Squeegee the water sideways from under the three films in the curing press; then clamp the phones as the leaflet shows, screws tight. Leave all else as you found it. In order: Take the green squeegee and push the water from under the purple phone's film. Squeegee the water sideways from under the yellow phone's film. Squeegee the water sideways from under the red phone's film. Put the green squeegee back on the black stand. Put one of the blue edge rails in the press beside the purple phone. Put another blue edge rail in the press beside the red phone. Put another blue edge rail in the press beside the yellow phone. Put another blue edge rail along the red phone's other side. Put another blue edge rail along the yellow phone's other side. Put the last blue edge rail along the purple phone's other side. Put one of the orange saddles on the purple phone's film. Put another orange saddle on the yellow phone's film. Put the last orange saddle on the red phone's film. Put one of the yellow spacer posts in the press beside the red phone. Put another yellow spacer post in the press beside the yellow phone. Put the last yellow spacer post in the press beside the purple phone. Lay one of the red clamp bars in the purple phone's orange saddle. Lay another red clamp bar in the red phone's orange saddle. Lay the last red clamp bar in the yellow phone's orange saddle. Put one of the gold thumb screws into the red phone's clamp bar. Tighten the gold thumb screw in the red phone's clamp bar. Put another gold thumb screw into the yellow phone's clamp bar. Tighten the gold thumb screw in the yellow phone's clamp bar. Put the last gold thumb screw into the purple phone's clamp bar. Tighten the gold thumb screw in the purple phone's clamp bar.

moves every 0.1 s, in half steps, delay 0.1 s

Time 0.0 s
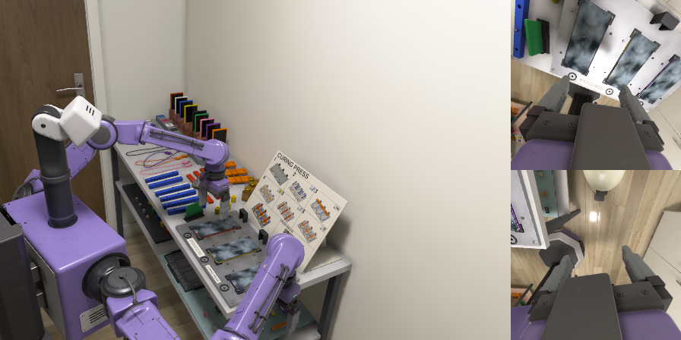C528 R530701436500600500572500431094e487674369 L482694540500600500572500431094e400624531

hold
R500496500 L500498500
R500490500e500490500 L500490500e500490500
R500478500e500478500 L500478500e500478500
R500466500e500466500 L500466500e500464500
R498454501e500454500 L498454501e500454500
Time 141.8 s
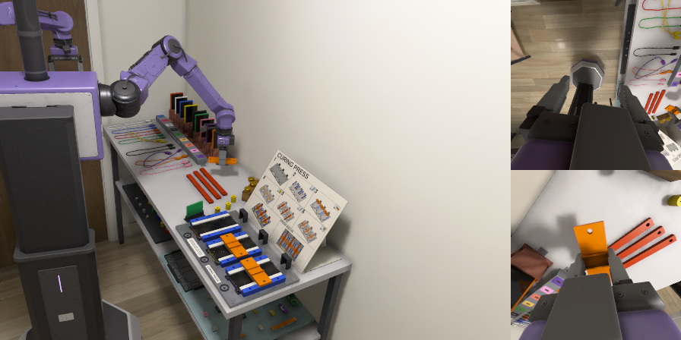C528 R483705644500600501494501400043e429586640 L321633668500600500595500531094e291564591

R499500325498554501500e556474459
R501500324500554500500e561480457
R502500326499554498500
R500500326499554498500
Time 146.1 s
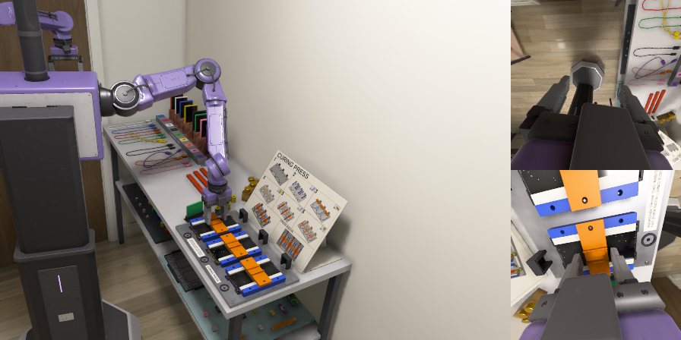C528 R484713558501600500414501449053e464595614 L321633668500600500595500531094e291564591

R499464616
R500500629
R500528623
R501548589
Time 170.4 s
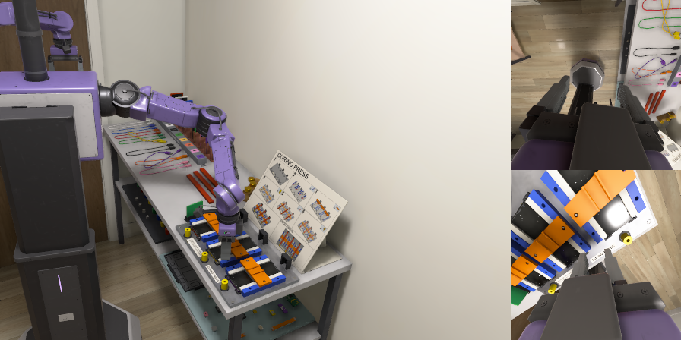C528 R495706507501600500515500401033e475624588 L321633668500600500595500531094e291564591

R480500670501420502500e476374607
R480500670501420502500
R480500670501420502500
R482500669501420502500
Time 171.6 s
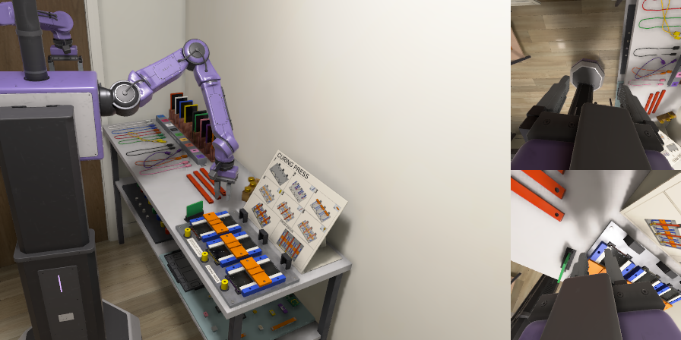C528 R488706586500600500599500488033e451583623 L321633668500600500595500531094e291564591

R483502666500420500500
R484508664501418502500e440498547
R485524647503428501500e458516542
R485540625503440501500e477532536
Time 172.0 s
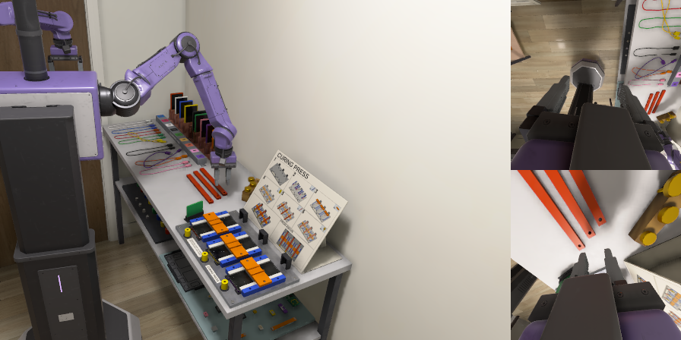C528 R485707612500600499595500531033e442582631 L321633668500600500595500531094e291564591

R490554585502462499500e500540522
R495558549
R499544521
hold
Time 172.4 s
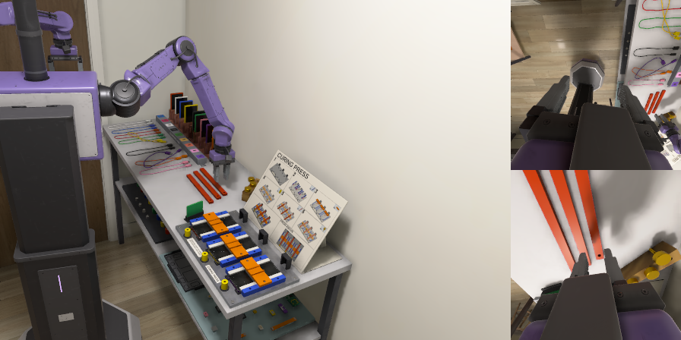C528 R484714626500600500586500550033e441587633 L321633668500600500595500531094e291564591

hold
hold
hold
hold
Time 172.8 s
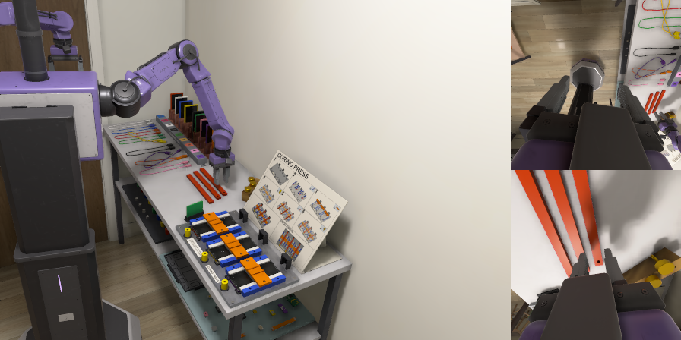C528 R484717626501600500586499551033e443589633 L321633668500600500595500531094e291564591

R500520500500500500494
R499542503
R499556503
R499554503
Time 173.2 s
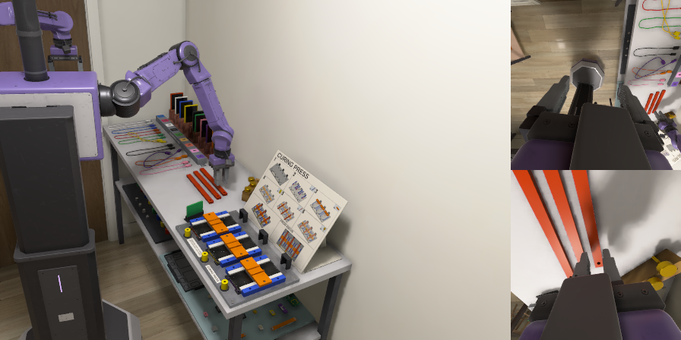C528 R484720627501600500586499551027e445592633 L321633668500600500595500531094e291564591

R501538502
hold
hold
hold
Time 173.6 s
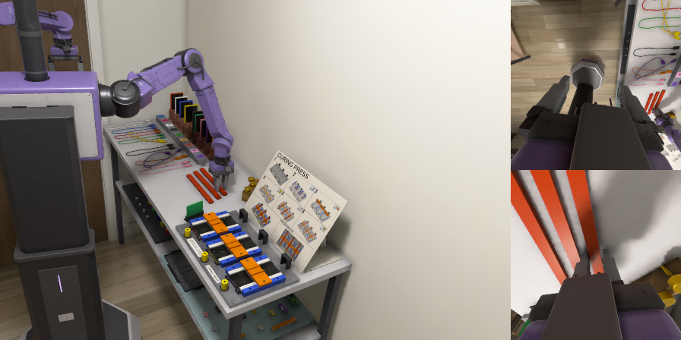C528 R484726627501600500586499551027e448595632 L321633668500600500595500531094e291564591

R497500499
hold
hold
R500500500500500500473
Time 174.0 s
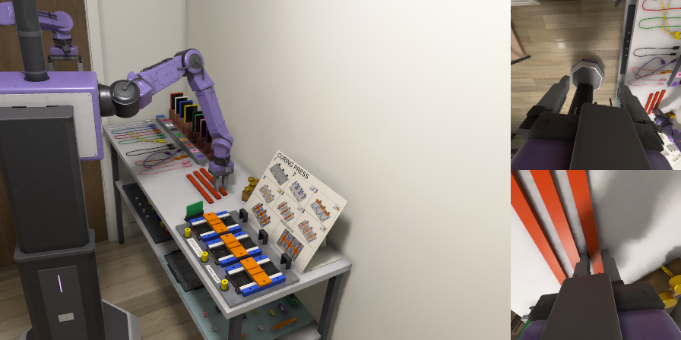C528 R484726627501600500586499551027e448595632 L321633668500600500595500531094e291564591

hold
hold
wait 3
R500476500
R500448500
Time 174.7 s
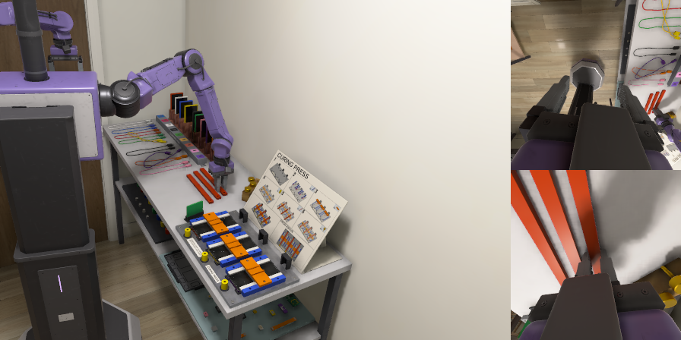C528 R484726627501600500586499551019e448595632 L321633668500600500595500531094e291564591

R499416498
R498396492501502502500e447432506
R502398463501510502500
R508414429501520502500
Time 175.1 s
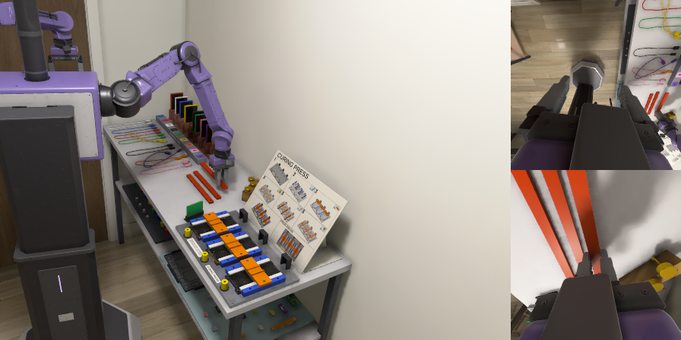C528 R484714626501600500586499551019e441585633 L321633668500600500595500531094e291564591

R513442389500534500500
R519468360500544500500e536480460
R519486342498552501500
R519496333498552501500
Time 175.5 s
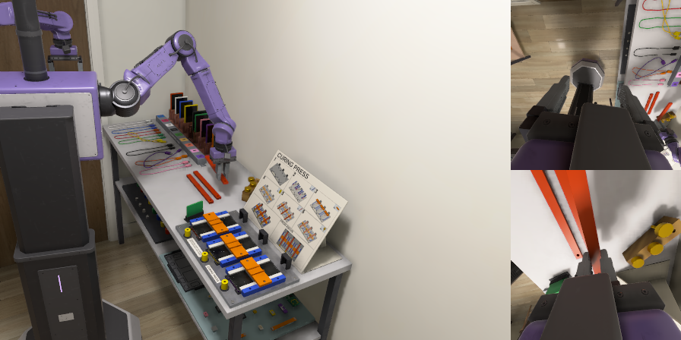C528 R486705610501600501594499534019e444580627 L321633668500600500595500531094e291564591

R518498331500552500500
R518500331500552500500
R517500329500552500500
R517500329500552500500
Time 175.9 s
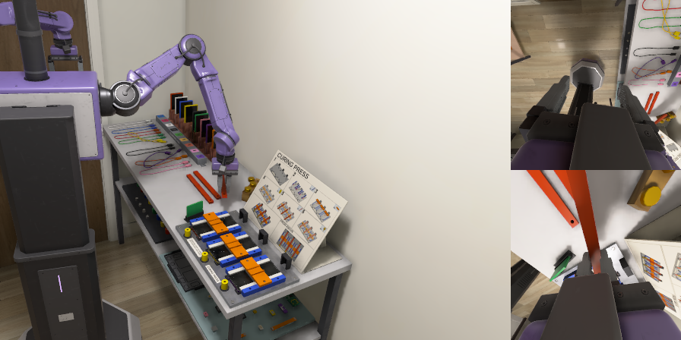C528 R489705583500600500600500506019e455584619 L321633668500600500595500531094e291564591

R517500329500552500500
R520498330500552500500
R518498331498552501500
R520498330498552501500
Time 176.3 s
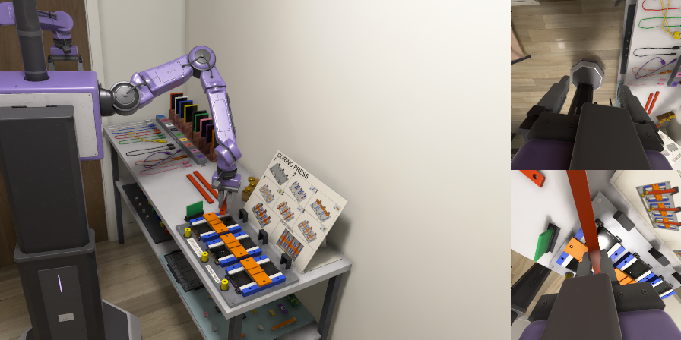C528 R492705557500600501597500477019e466594609 L321633668500600500595500531094e291564591

R519498333497552499500e552616437
R520498330499552498500
R520498330499552498500
R520498330499552498500
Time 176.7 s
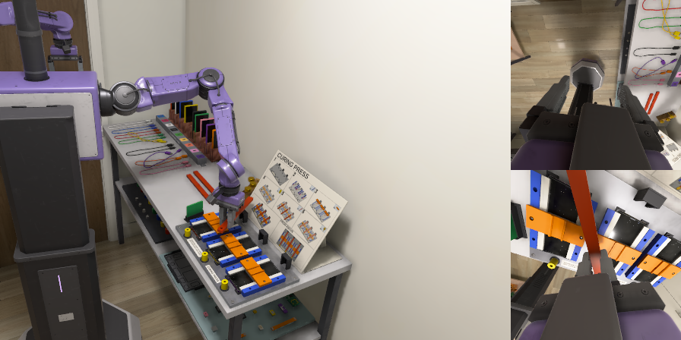C528 R495705530500600500587500450019e473612599 L321633668500600500595500531094e291564591

R518498331500550500500
R518500331499552498500
R517506338499552498500
R514516351499552498500e478572355
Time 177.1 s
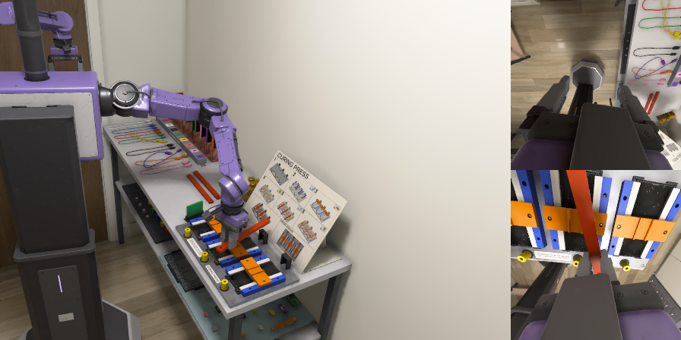C528 R498705504499600500570501428019e475631579 L321633668500600500595500531094e291564591

R511528386501538497500
R509536422
R505530460
hold
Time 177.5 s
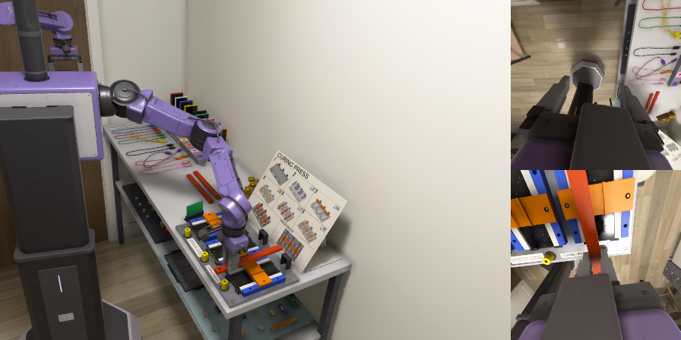C528 R500709486499600500554501416019e471638562 L321633668500600500595500531094e291564591

hold
R502500499
hold
hold
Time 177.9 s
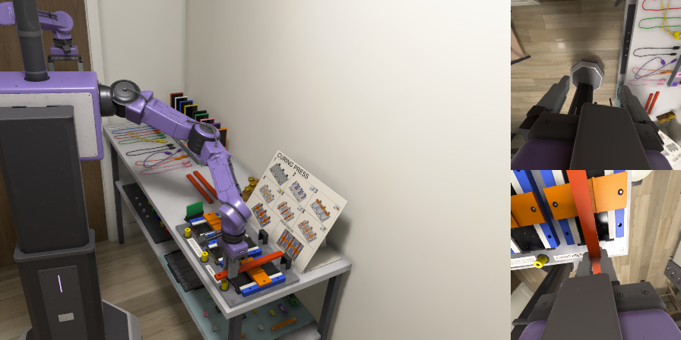C528 R500711485500600500554500416019e470638561 L321633668500600500595500531094e291564591

R502514499497504499500
R502526499496506497500
R503534501496506497500
R504530503
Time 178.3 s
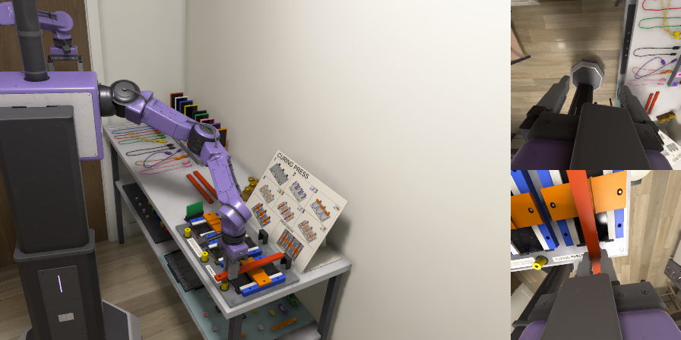C528 R500713485500600499552499415019e470639561 L321633668500600500595500531094e291564591

R510520506
R516510510
R522504514
R523500515
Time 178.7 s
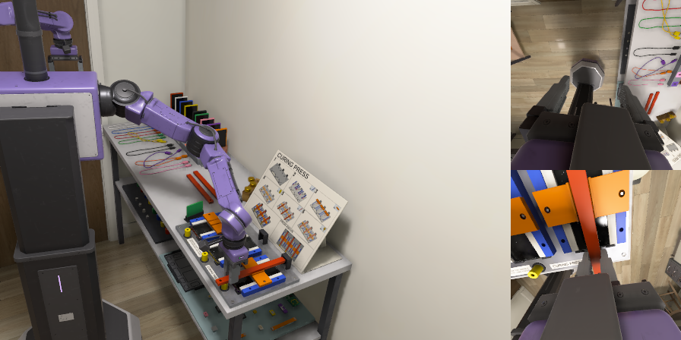C528 R502717486501600498551498414019e470640561 L321633668500600500595500531094e291564591

hold
R510498506
hold
hold
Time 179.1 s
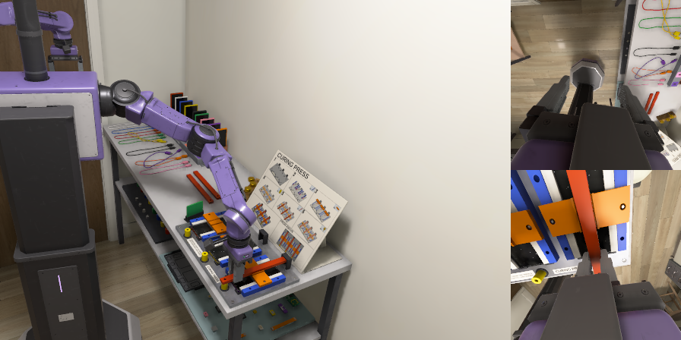C528 R505717487501600498551498414019e470640562 L321633668500600500595500531094e291564591

hold
R500500500500500500510
hold
hold
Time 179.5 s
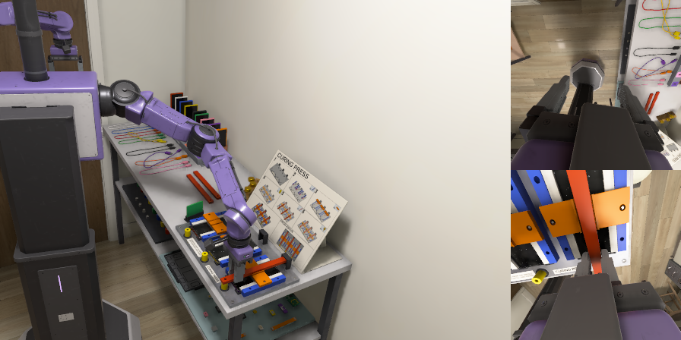C528 R505717487501600498551498414029e470640562 L321633668500600500595500531094e291564591

hold
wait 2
R498474501
R498450505500498500500e510486520
R493436530500490500500
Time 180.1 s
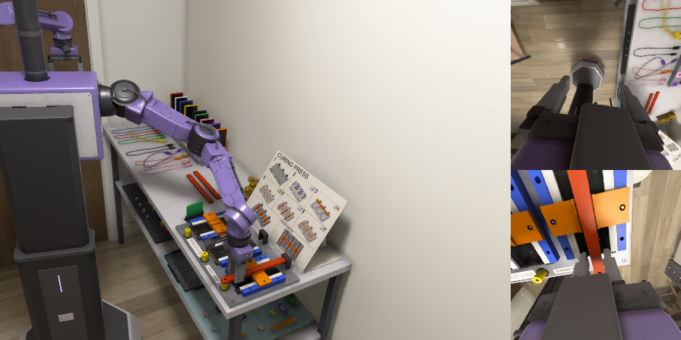C528 R505714487501600498551498414029e471639563 L321633668500600500595500531094e291564591

R482440564500480500504
R471458605500464500500
R462476636501450502500
R456490657501442502500
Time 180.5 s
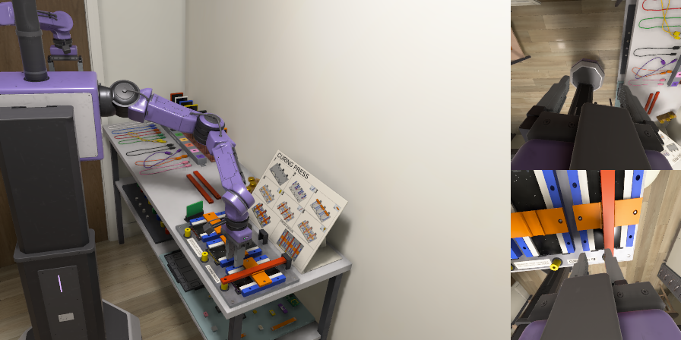C528 R501706500502600498564497423033e475631579 L321633668500600500595500531094e291564591

R452496666501438502500
R449498669501438502500
R449500669502436504500
R450500671502436504500
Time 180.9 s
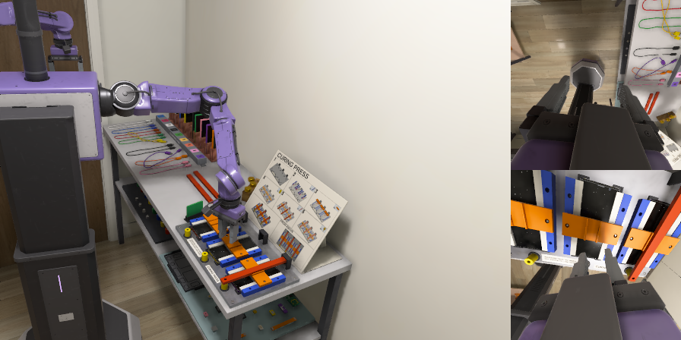C528 R494706526502600498585497448033e473613599 L321633668500600500595500531094e291564591

R450500671502436504500
R452500670502438504500e442388573
R452500670501438502500
R452500670501438502500
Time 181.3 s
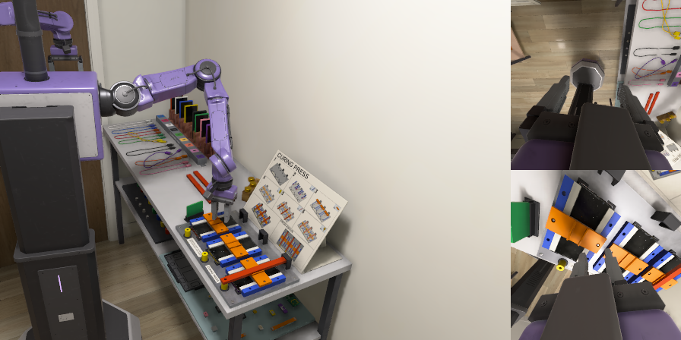C528 R488706549502600499597498475033e468599609 L321633668500600500595500531094e291564591

R451500669501436502500
R451500669499436503500
R453500668499438503500
R453500668501436502500
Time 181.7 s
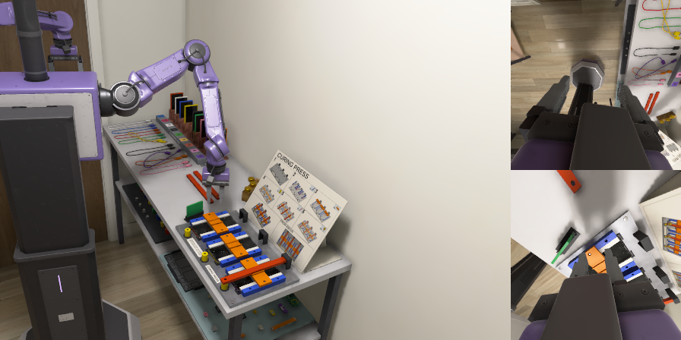C528 R480706579501600500599499513033e453583621 L321633668500600500595500531094e291564591

R453506663501438502500
R456522648501442502500
R462540627501452502500
R474554588501468502500
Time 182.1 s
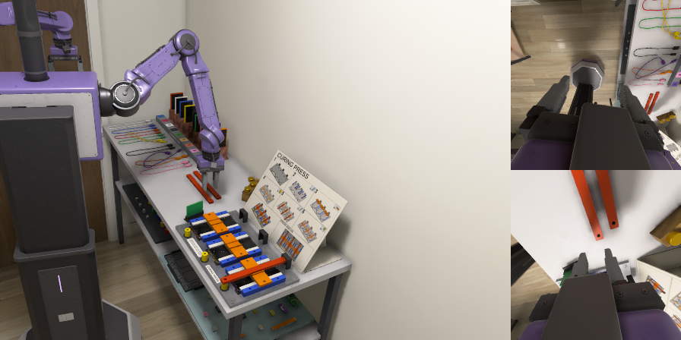C528 R473709603500600500590500544033e444579627 L321633668500600500595500531094e291564591

R486558554e520534508
R493544523e521530503
hold
R498508501502500499500
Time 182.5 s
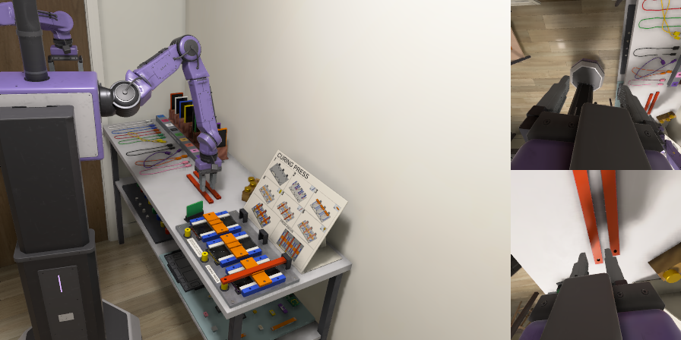C528 R471716610500600500586501551033e446583628 L321633668500600500595500531094e291564591

hold
hold
R500500500
R501502502500500500496
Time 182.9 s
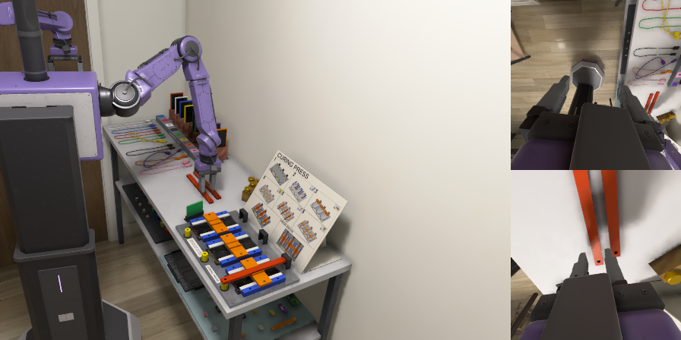C528 R471717610500600500586500550033e446583628 L321633668500600500595500531094e291564591

R497512508
R490524516
R488534521
R488542521
